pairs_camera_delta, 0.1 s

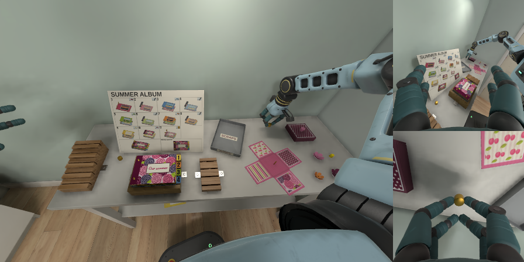R 358 -50 705, 1 54 84, -97 22 -14, 15, tips 19 -14 131, 19 17 131, -19 8 128, -19 -7 128. L -428 -11 310, 83 -30 46, 55 43 -72, 112, tips 19 66 131, 19 -66 131, -19 -66 131, -19 66 131. Base. Head -20 49. Camera 566, 0 -66 -75

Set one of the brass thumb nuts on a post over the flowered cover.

R: position x=-15 y=+16 z=-45 rotation rx=+3.5 ry=-8.6 rz=-14.4 grip=-14 thumb thumb_x=+0 thumb_y=+4 thumb_z=-2 index index_x=+0 index_y=-8 index_z=-2 middle middle_x=+0 middle_y=-1 middle_z=+0 ring ring_x=+0 ring_y=+1 ring_z=+0 | L: position x=+0 y=+0 z=+0 rotation rx=+0.0 ry=-0.1 rz=+0.0 | base forward=+0 left=+0 turn_left=+0.0
